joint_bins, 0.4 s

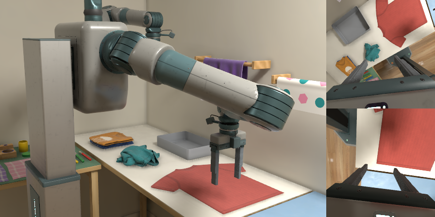R joints 55 64 -82 130 63 -82 -22, 406 -315 130, -1 0 -100, 100 0 -1, 98. L joints 117 46 -100 134 110 -84 63, 417 194 432, 0 0 -100, -39 -92 0, 101. Torso joints 818. Base. Camera -459 -1207 631, 54 82 -20, 83 -55 1

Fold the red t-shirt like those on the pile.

123 127 126 125 121 133 128 170 98 103 119 143 87 144 125 177 128 128 128 128
